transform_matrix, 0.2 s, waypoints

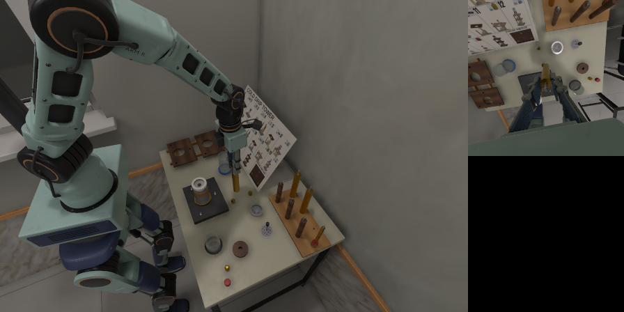R 450 50 256, 2 -1 -100, 24 -97 1, 24. Base. Camera 357 -450 874, 12 66 -74, 97 -23 -4
matrix: 0.970 0.241 0.017 0.450 0.241 -0.970 -0.007 0.050 0.015 0.011 -1.000 0.256; gripper: 0.024
base: 0.000 0.000 0.000

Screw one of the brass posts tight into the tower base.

matrix: 0.873 0.488 0.009 0.406 0.488 -0.873 0.000 0.082 0.008 0.004 -1.000 0.226; gripper: 0.001
